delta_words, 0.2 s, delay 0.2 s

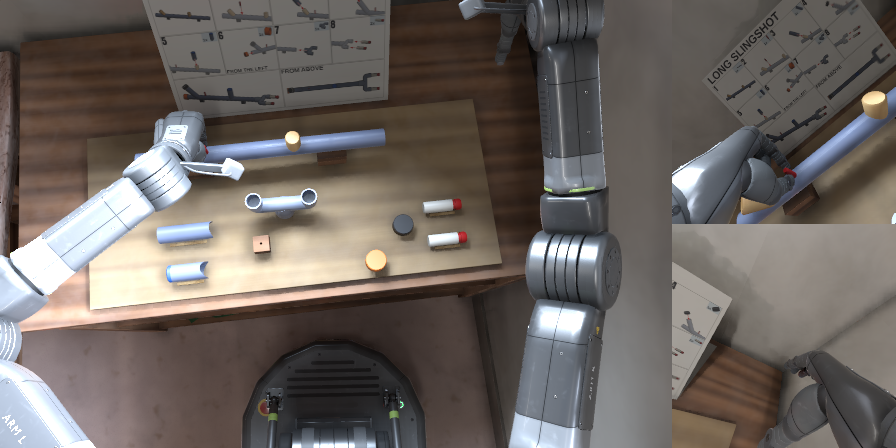R 263 743 479, 1 100 5, 10 -5 99, 96, tips 15 -12 123, 21 106 124, 4 106 125, -13 107 122, -28 104 102. L -235 908 332, -1 100 6, 3 6 -100, 0, tips 14 -36 124, 16 -56 125, 7 -45 63, -10 -43 56, -22 -42 51. Base. Camera 1019, 1 98 21, 100 -1 0

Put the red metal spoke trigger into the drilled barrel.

R right 0t500500500i500500500r500500500 L right 0 open 8t501508500i499492500m500500502r500501502l500501501 B500500500
